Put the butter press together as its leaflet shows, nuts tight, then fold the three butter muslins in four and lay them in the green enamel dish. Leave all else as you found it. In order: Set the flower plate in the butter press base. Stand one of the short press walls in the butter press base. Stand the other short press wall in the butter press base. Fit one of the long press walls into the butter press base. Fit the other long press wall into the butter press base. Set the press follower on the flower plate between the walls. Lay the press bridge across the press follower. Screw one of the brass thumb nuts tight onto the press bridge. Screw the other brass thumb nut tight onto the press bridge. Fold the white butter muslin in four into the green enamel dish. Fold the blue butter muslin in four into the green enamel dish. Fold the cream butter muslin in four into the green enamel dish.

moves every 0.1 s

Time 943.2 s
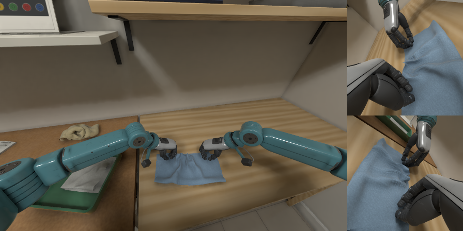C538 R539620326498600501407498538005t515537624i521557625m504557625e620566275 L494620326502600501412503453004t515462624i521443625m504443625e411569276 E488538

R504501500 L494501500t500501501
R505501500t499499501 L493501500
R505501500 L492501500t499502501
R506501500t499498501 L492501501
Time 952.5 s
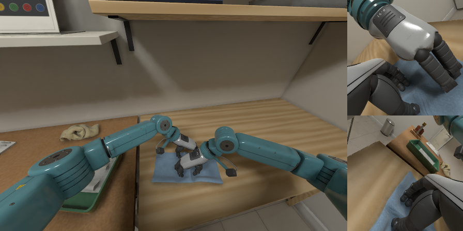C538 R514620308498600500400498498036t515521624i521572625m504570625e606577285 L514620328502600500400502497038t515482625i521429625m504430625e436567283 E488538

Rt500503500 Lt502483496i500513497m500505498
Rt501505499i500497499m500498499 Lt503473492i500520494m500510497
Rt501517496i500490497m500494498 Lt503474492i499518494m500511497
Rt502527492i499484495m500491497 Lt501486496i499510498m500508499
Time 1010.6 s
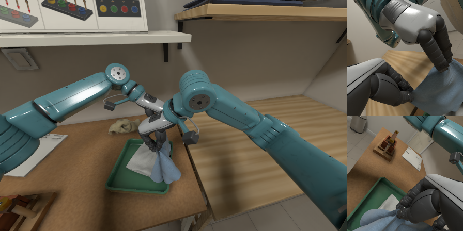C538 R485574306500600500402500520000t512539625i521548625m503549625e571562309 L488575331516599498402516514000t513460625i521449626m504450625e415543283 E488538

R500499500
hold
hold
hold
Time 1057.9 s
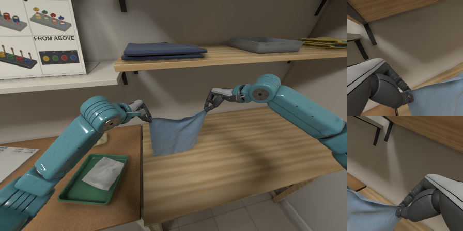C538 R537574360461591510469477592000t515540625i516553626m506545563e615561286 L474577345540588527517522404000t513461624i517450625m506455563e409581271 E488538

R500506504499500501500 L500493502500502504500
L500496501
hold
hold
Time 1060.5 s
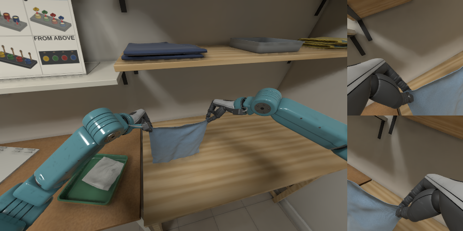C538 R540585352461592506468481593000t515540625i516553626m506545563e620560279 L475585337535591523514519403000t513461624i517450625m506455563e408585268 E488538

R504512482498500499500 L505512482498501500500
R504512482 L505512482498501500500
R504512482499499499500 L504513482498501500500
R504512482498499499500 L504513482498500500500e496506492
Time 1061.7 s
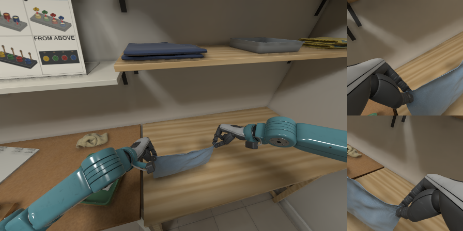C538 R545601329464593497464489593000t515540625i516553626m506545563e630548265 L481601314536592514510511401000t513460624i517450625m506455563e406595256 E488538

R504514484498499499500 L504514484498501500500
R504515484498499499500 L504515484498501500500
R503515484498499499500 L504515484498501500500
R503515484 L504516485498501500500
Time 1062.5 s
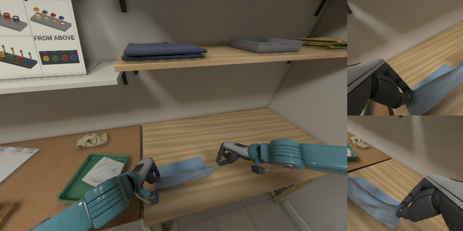C538 R548614316466594492462494593000t515540625i516553626m506545563e631542262 L484614300537592509509506401000t513460624i517450625m506455563e405601246 E488538

R503515488499500499500 L503515489499501500500
R502513490499500499500 L502513490498501500500
R501511492 L501511492
R502509494499499500500 L502509494
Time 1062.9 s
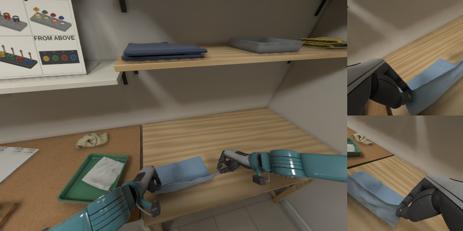C538 R549620311467594491462496592000t515540625i516553626m506545563e631543261 L485620296537593507508504400000t513460624i517450625m506455563e405602242 E488538

R501507495 L502507495
R501506496 L501505496t506470486
L500503498
hold
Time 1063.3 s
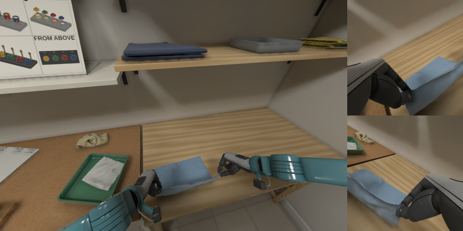C538 R550622310467594490461496592000t515540625i516554626m506545563e631543261 L485622294537593506508504400000t513460624i517450625m506455563e405603240 E488538

hold
hold
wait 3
R499501502 L499500502499500500500
R499501505499500499500 L498501505
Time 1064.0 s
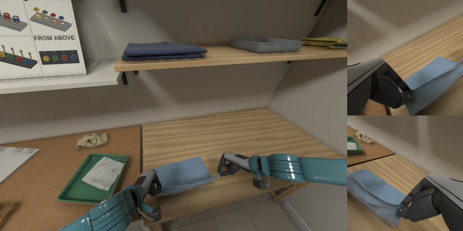C538 R550622310467594490461497592000t515540625i516554626m506545563e631544261 L485623295537593506508503400000t513460624i517450625m506455563e405603240 E488538

R498502508498499499500 L498502507498501500500
R498503510498499499500 L497502509497501499500
R496503513498499499500 L497503511497501499500
R496504515497499498500 L496504513497501500500
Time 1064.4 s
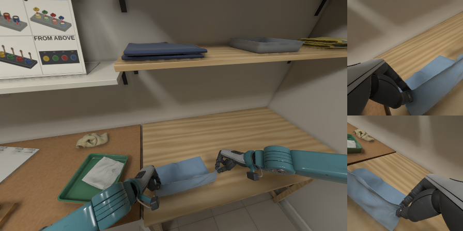C538 R548624315469594486460500592000t515540625i516554626m506545563e630549263 L484624299538593502506499400000t513460624i517450625m506455563e404602242 E488538

R495505516497498498500 L495505514497501500500
R495506518497498498500 L495505516496500499500
R494507518497498499500 L495507516496500500500
R494508518497498499500 L495508516497500500500
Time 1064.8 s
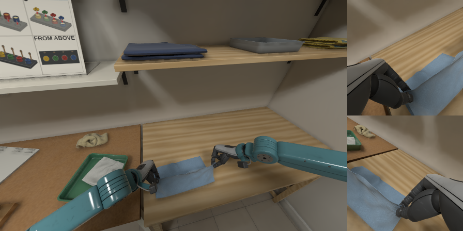C538 R546626322471594480457506590000t515540625i516554626m506545563e627558267 L482626305538593496506494400000t513460624i517450625m506455563e404600245 E488538

R495509517498498499500 L495508515498500500500
R495509517498498499500 L495509515498500500500e498495507
R495510516498498498500 L495510514497501500500
R495511516497498498500 L495511514497501499500
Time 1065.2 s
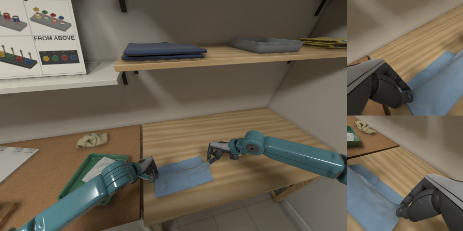C538 R544631329474594476454510588000t515540625i516554626m506545563e622566272 L480631311538592492505490401000t512460624i517450625m506455563e403598248 E488538

R495511516497499499500 L496511514497500499500
R496511515498499499500 L496511513497500500500
R496513515498498498500 L496512513497500500500
R496514515497498498500e486510514 L496514513497501500500
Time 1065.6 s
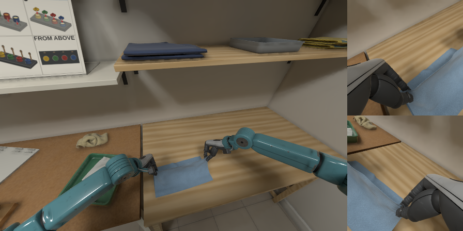C538 R542636335477593471452515587000t515540625i516554626m506545563e617572277 L478636317538592488504485401000t512460624i517450625m506455563e404598251 E488538

R496513514497498498500 L496514513497501500500
R496513514498499499500 L496514512497500500500
R496514514498499499500 L496513512497500499500
R496514514498498499500 L496514512
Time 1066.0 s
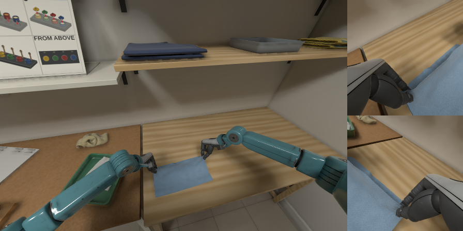C538 R540641341479592467451519585000t515540625i516554626m506545563e610577283 L476641322539591483503481402000t512460624i517450625m506455563e406597253 E488538

R495514513498498499500 L496514512498500500500
R496514513498499498500 L496514511498500500500
R497514512498499498500 L497513510498500500500
R497513510498499499500 L497513509498501500500
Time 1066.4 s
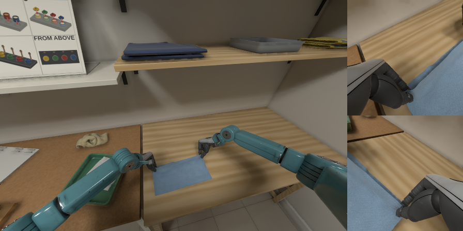C538 R539647346481591464449523583000t515540625i516554626m506545563e603580287 L475647327539590481503478403000t512460624i517450625m506455563e409597255 E488538

R497511508499499499500 L497511507498501500500
R498509507500499499500 L498509506
R499507505 L499507504
R499505503499500500500 L499505503
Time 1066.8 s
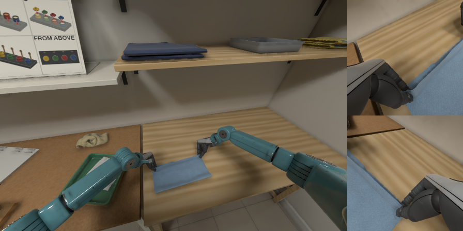C538 R538651349482591462449524582000t515540625i516554626m506545563e599582290 L474651329539590479502476403000t512460624i517450625m506455563e411597257 E488538

R500502502 L499503501499500500500
hold
L500500500
R500500500
Rt504532484i507468483 Lt506471486i506530483
Rt502521491i504478490m500499503 Lt505481491i504519490m500500502
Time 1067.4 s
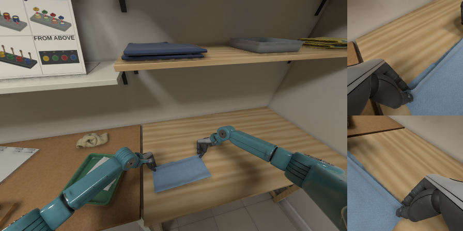C538 R538651349482591462449525582000t515540625i516554626m506545563e598583290 L474652329539589478502475403000t512460624i517450625m506455563e411597257 E488538

Rt501499498i501500498m500498507 Lt503501498i500497498m500501506
Rt500484499i499515499m500499507 Lt503515500i498481500m500503509
Rt500481500i498518499m500500506 Lt503519501i498480501m500501506
Ri498517500m500501504 Li499481501
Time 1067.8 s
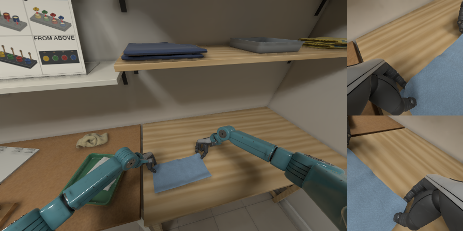C538 R538651349482591462449525582015t515526624i515568625m506544571e598583290 L474652329539589478502475403014t515474624i515433625m507457571e411597257 E488538

Rt500493500i499507500m500500502 Lt500507500i499493500m500500502
Ri500501500m500500502 Lt500501500i500498500m500500502
Ri500499500 Li500501500m500499503
Rm500500502 Lm500499502
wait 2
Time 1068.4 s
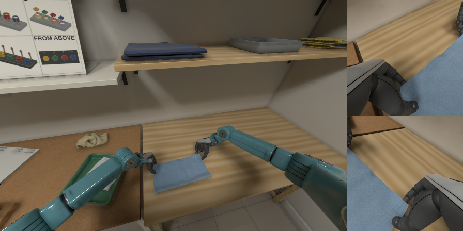C538 R538651349482591462449525582020t515522624i515571625m507544574e598583290 L474652329539589478502475403020t515477624i515429625m507456574e411597257 E488538

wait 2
L500499500
R499497501 L500497501
R499493501 L500493501
R500488501 L500488501
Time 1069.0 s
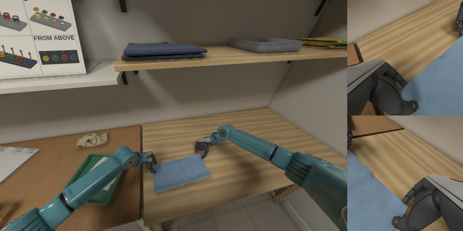C538 R538649349482591462449525582020t515522624i515571625m507544574e598582290 L474650329539589478502475403020t515477624i515429625m507456574e411597258 E488538

R500485501500499500500 L500485501501500500500
R500484500502499500500 L500483501502501502500
R500483499505499500500 L500483500504502503500
R500483498507498500500 L499483499506503504500e492493502
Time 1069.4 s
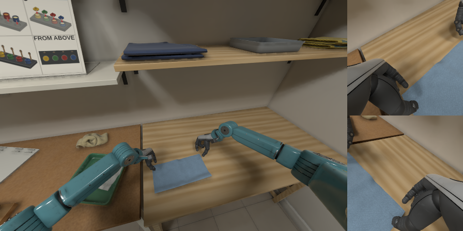C538 R538642349483593466447521583020t515522624i515571625m507544574e601580290 L474643330536591482501480402020t515477624i515429625m507456574e409595258 E488538

R499483497507497501500 L499484498507504505500
R498484496508497501500 L499483498507505506500
R499485495508498501500 L499484498506504505500
R499487495506498500500 L500487498505503504500
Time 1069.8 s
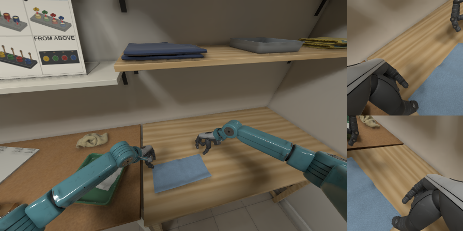C538 R537636348483596476444511582020t515522624i515571625m507544574e606577287 L473636329528595489496489401020t515477624i515429625m507456574e406593259 E488538

R499490496504498500500 L500491498503502503500
L499495499502501502500
hold
R500500500
hold
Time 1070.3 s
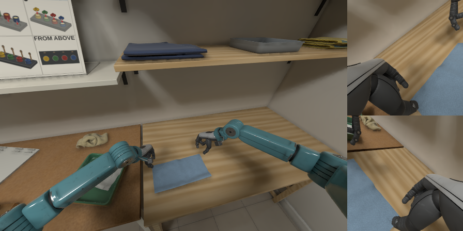C538 R537634347484596478443509582020t515522624i515571625m507544574e608576286 L473634329525596491495492400020t515477624i515429625m507456574e405592259 E488538

hold
Lt500504501i500495501m499500504
Lt500514502i501487501m499498519
Lt500524502i503474501m498478542
Lt500527499i505473498m497445545
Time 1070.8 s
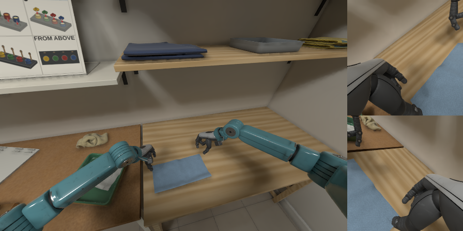C538 R537634347484596478443509582020t515522624i515571625m507544574e608576286 L473634329526596491495492400053t515496627i517408627m505447607e405592259 E488538

Lt500522496i505483498m499447529
Lt500512497i503490498m500463509
Lm501482500
hold
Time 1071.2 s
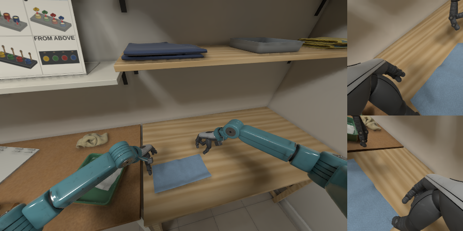C538 R537634347484596478443509582020t515522624i515571625m507544574e608576286 L473634329526596491495492400096t515512623i521395625m504397626e405592259 E488538

hold
Rt500499501i500501501m500500501 Lm500498500
Rt500492502i501510502m499500511
Rt500480502i502518502m498509532
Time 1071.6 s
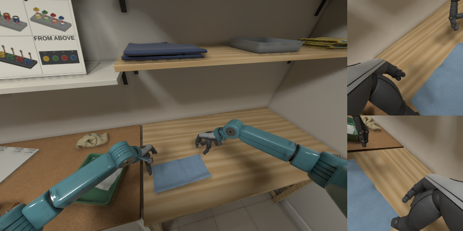C538 R537634347484596478443509582028t515517626i515578627m506543581e608576286 L473634329526596491495492400096t515512623i521396625m504394625e405592259 E488538

Rt500472499i504527499m497538547
Rt500474497i503521498m497560538
Ri504516497m500553518
Rm501527503
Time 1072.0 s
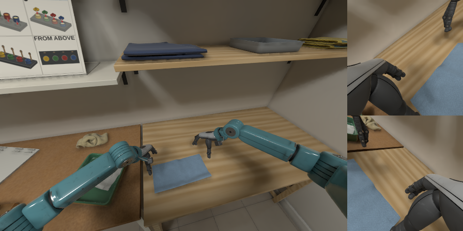C538 R537634347484596478443509582096t515489623i520604625m504601626e608576286 L473634329526596491495492400096t515512623i521396625m504394625e405592259 E488538

Rm501510499
hold
hold
R497500497501499500500t500509502i500495501m500496500 L500500501500502500500t500496501i500504501m500504500
